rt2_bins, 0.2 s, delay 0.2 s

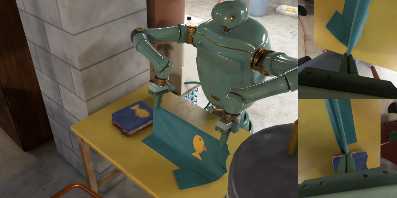R 528 -69 179, 23 1 -97, 97 6 23, 3. L 507 315 177, 22 1 -98, -97 -7 -22, 4. Base. Camera 1352 867 1098, -52 -63 -58, -76 65 -3

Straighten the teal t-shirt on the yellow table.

0 136 129 128 128 126 128 252 136 129 128 127 126 128 254 128 128 128
